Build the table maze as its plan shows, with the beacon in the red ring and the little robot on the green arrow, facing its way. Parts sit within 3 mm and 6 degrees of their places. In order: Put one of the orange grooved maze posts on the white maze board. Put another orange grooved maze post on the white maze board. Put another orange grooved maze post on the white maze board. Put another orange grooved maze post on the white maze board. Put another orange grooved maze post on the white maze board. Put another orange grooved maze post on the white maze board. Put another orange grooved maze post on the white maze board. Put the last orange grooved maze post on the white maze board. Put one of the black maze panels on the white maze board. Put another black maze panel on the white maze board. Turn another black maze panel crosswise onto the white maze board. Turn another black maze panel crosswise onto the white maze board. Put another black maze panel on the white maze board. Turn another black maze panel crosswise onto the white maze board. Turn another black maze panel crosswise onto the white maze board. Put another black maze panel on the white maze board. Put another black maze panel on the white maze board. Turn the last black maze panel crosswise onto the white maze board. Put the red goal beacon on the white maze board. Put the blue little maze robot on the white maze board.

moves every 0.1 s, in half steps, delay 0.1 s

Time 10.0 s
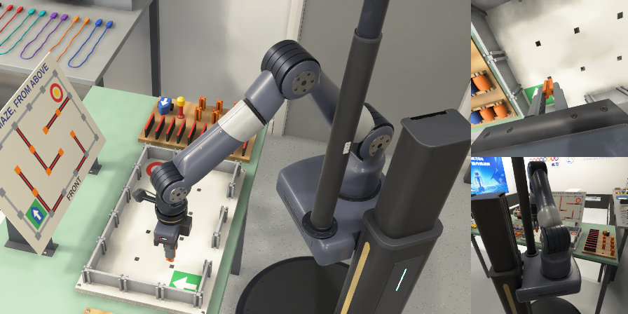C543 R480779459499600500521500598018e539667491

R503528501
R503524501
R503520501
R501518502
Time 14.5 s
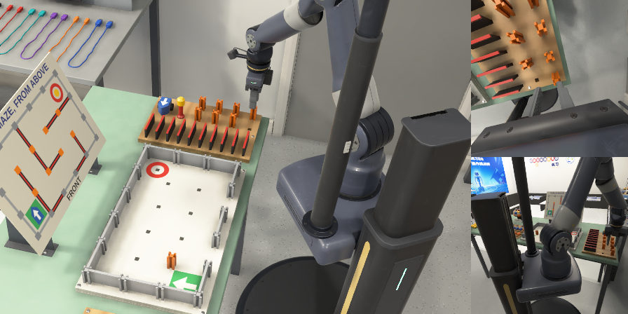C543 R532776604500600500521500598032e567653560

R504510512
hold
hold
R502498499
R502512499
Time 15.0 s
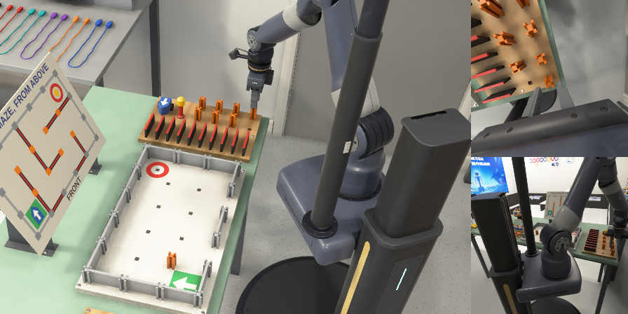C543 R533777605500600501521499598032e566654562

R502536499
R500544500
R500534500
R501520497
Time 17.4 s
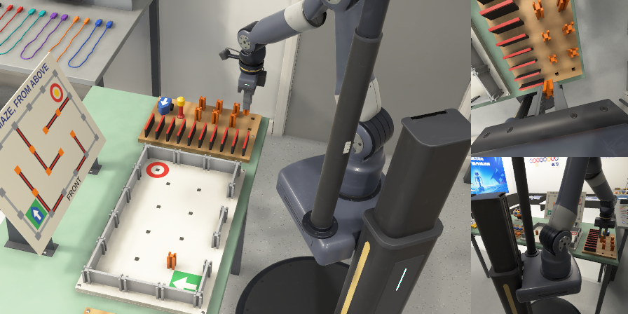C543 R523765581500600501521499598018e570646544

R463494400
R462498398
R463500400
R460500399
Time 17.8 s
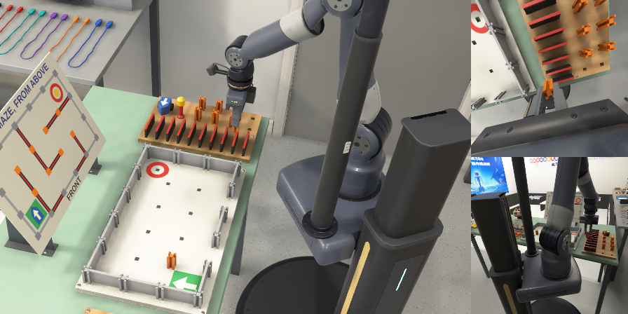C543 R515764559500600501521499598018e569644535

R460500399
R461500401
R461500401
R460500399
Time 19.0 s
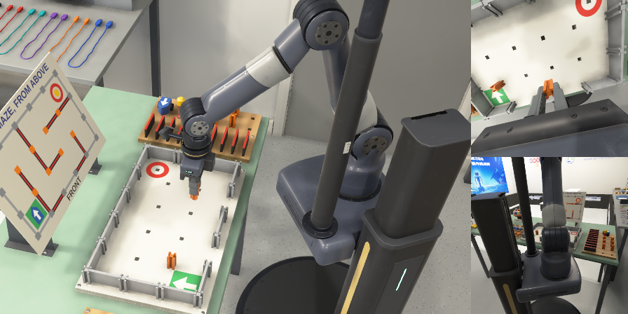C543 R490766493500600501521499598018e551652510

R468546422
R481552451
R491548475
R498528492
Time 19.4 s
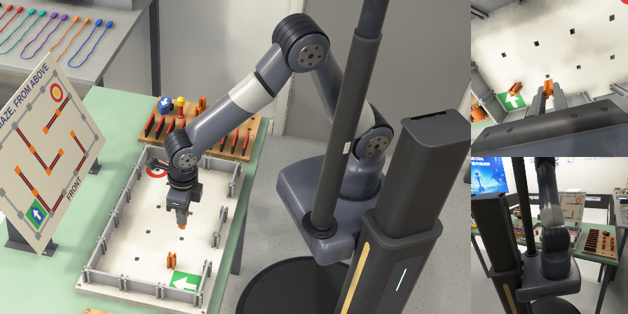C543 R485777480500600500521500598018e543660503

R500510500498500501500
hold
hold
hold
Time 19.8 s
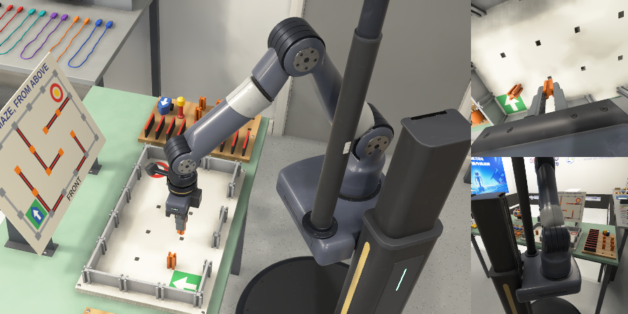C543 R485778480500600500521501598018e542660502

hold
hold
R501498502
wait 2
R501512502
R501524502499500498500
R503528501
R503522501
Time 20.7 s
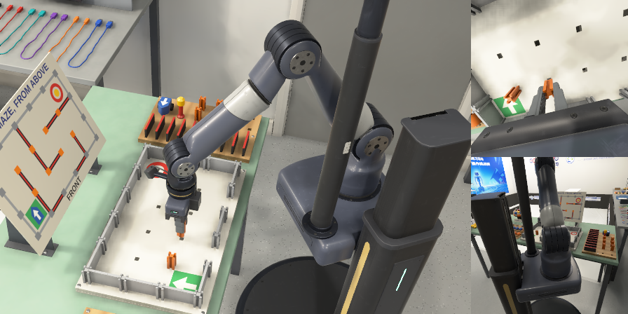C543 R485782480501600499521501598018e539662502

R503520501
R501518502
R501512502
hold
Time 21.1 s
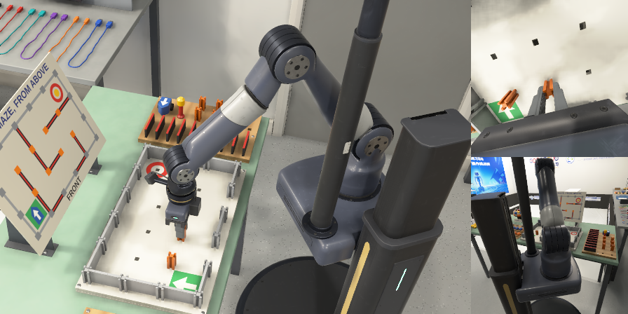C543 R485786480501600499521501598018e538664501

hold
R501502502500500500514
hold
hold
hold
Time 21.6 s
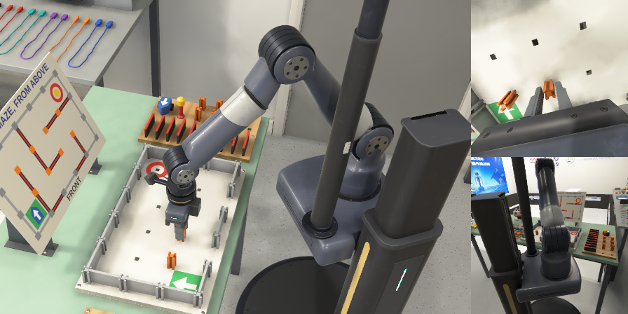C543 R485786481501600499521501598031e537664501

R503490501
R502476499
R501460502
R502444504
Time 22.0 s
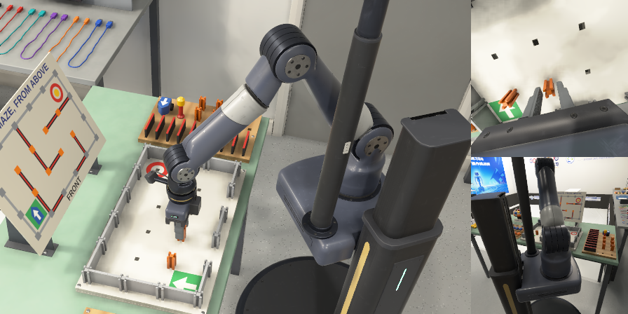C543 R485784480501600499521501598032e539663501

R509448525
R517464559
R526484588
R530494600
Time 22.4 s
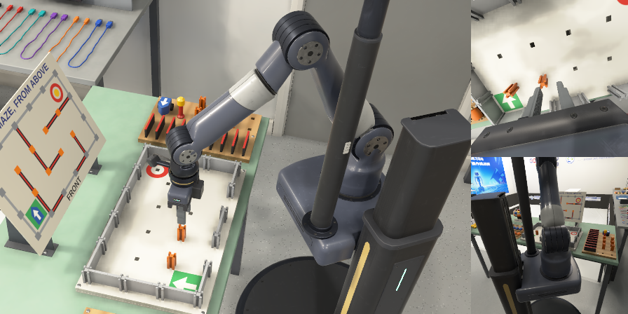C543 R486774486500600499521501598032e545657506

R531498601501500502500
R531500601
R531500601
R529498602
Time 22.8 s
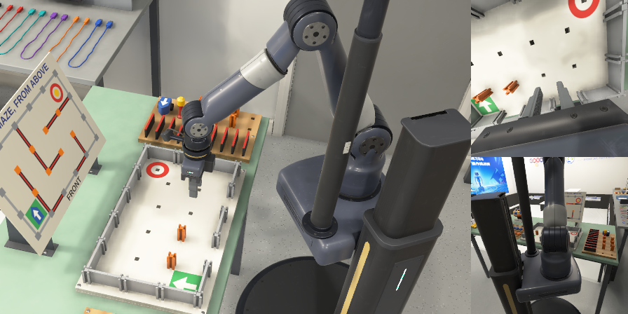C543 R493774511500600499521501598032e551652519

R532498603
R531498601
R531500601
R529500602
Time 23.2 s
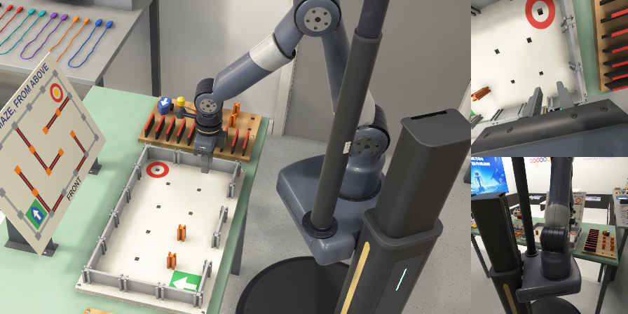C543 R499774531500600499521501598032e554650527

R530498604
R529498602
R531498601
R531500601
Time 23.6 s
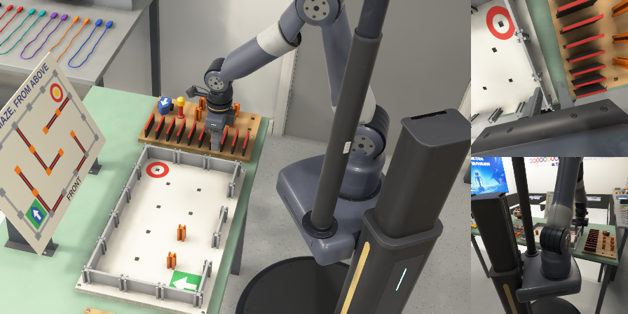C543 R506773556500600499521501598032e557650539

R529500602
R529500602
R529500602503500501500
R529502598
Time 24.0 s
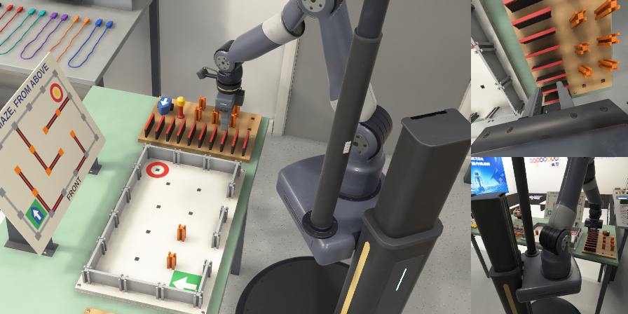C543 R512774578500600499521501598032e559651549

R524508580
R515520555
R509520529
R504510512
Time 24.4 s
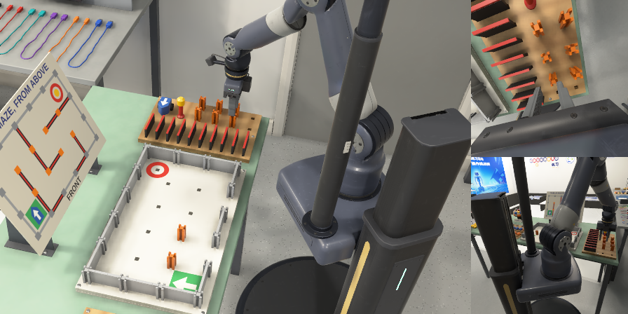C543 R516777594499600500521500598032e558655557

hold
R502498499
hold
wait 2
R503498496
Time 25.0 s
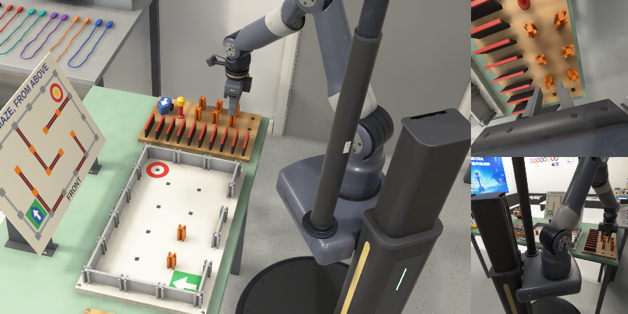C543 R516777595500600500521500598032e558655557

hold
hold
hold
R502524499
R503548501
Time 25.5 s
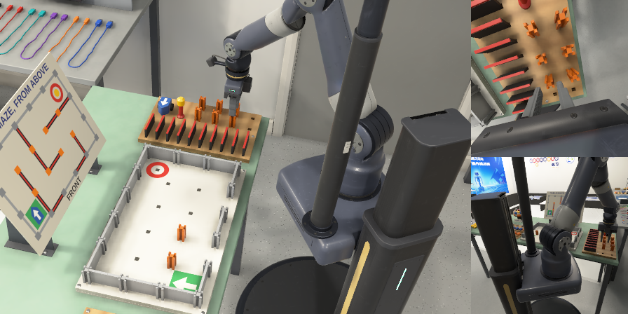C543 R516778594499600501521500598032e557656558

R503546501
R502528499
R502512499
R502502499
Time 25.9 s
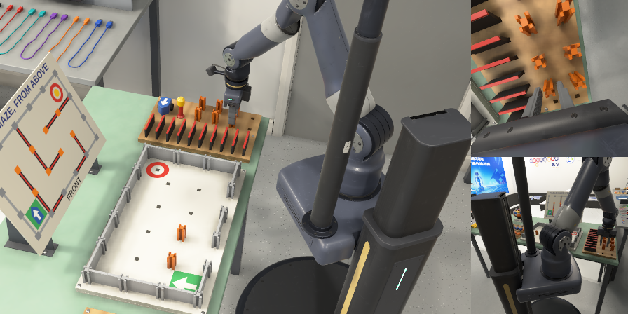C543 R516786594500600500521500598032e554659561

hold
R502498499500500500469
hold
hold
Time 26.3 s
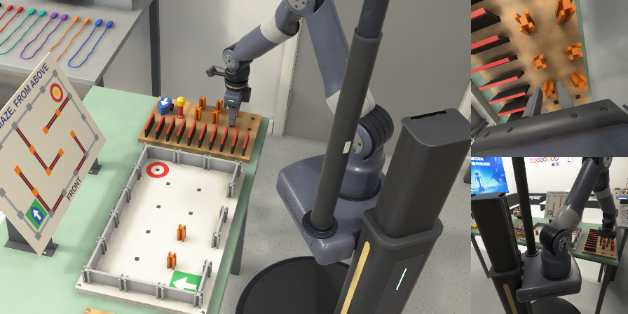C543 R516786594500600500521500598028e554659561

hold
hold
hold
R502478499
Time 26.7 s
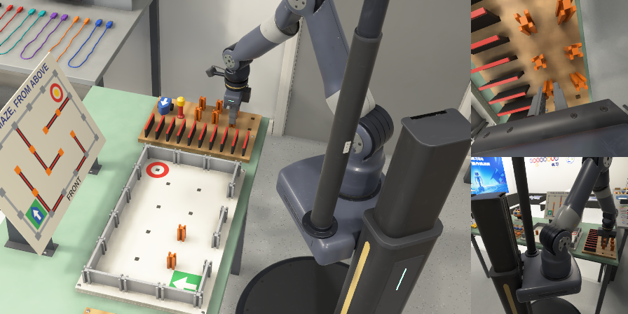C543 R516786594500600500521500598018e554659561

R501454497
R495432482
R489422463
R484430436
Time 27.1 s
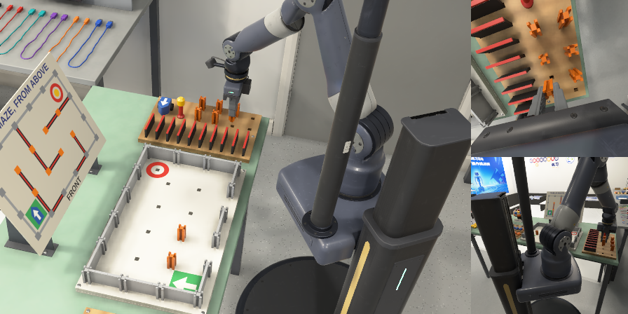C543 R515776592500600501521500598018e558655556

R479448416
R475468405
R472478399
R471488398
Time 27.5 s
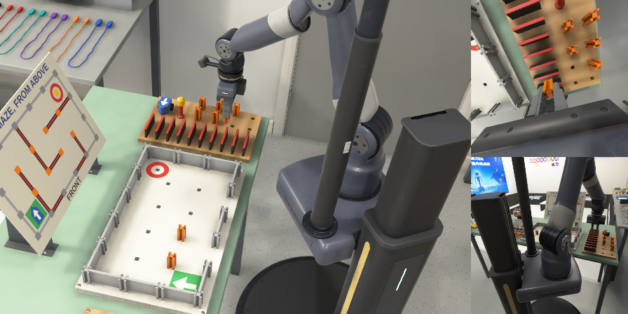C543 R509765570500600501521499598018e563647541

R471494398
R470498396
R471500398
R470500396
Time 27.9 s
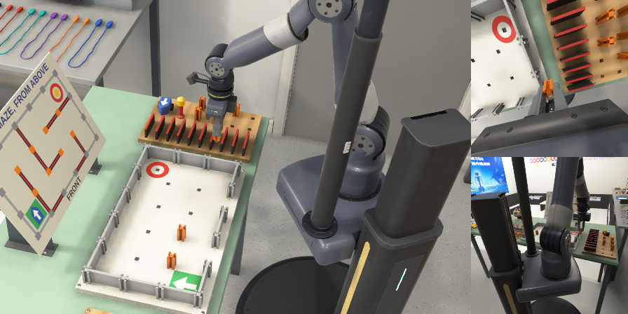C543 R503764548500600501521499598018e562647532

R470500396
R470502396
R471504398
R469508399
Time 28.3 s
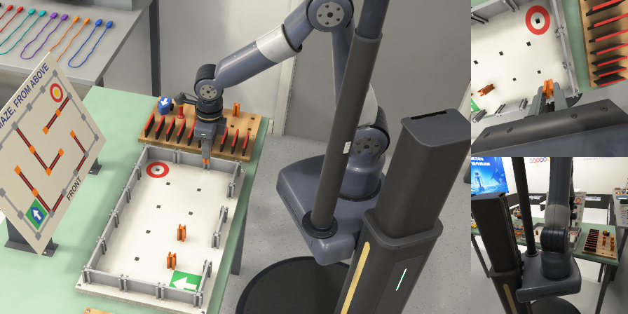C543 R497765528500600501521499598018e559647526

R471518402
R473534410
R477548422
R486552447
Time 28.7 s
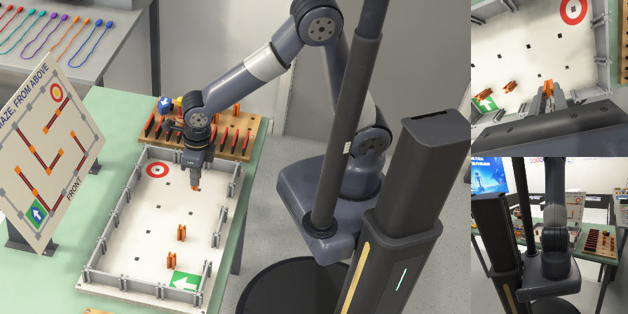C543 R490771505500600500521500598018e550653515

R493548474
R499528494
R502510499
hold
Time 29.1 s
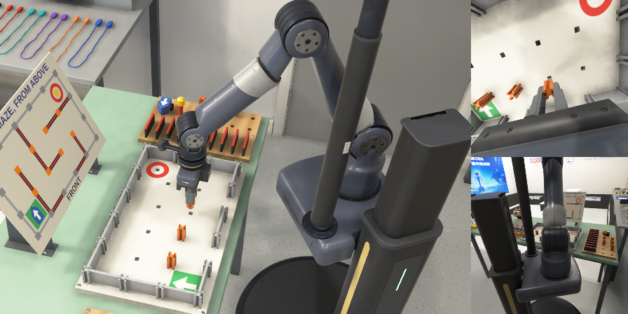C543 R489778502500600500521500598018e545656513

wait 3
R501500502
R499500503
hold
hold
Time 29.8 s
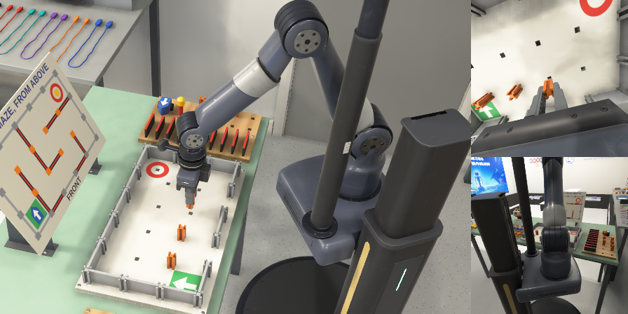C543 R489778502500600500521500598018e545656513

R503498501
hold
R503506501
R503520501
R503526501
R503524501
